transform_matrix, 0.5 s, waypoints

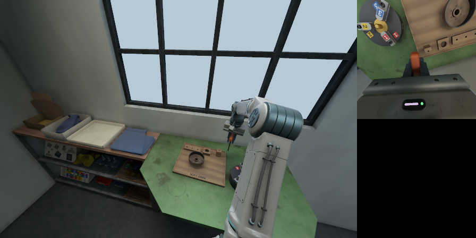R 566 -273 196, 1 0 -100, 64 77 1, 15. Base. Camera 12 137 736, 84 -13 -53, -15 -99 0
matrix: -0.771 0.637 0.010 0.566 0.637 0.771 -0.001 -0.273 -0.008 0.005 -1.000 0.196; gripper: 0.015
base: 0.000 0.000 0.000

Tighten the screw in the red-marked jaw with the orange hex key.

matrix: -0.998 0.055 0.003 0.542 0.055 0.998 -0.005 -0.286 -0.003 -0.005 -1.000 0.200; gripper: 0.000
